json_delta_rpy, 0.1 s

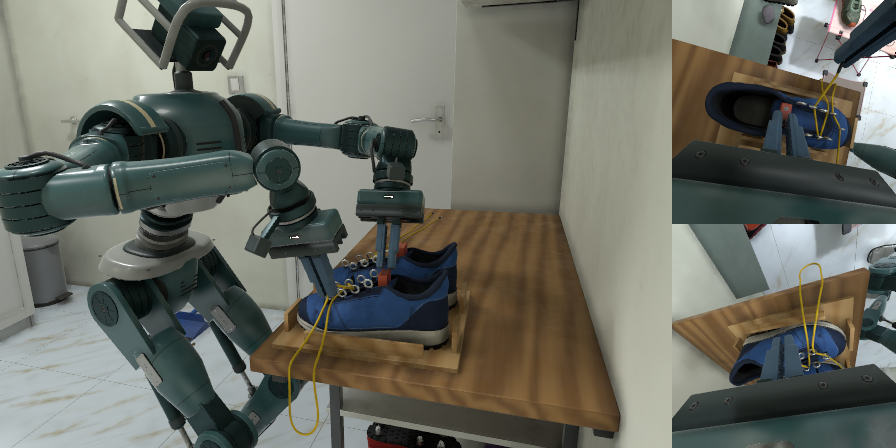R 481 -271 133, 20 28 -94, -98 2 -21, 4. L 537 -150 140, 7 -48 -88, -99 -12 -1, 8. Base. Camera 795 -931 435, -39 88 -27, 92 40 -3

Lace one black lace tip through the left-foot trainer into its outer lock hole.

{"right": {"position": {"x": -6.2, "y": -7.0, "z": 2.8}, "rotation": {"roll": -0.7, "pitch": 0.0, "yaw": -3.6}, "grip": 0.00}, "left": {"grip": 0.08}}
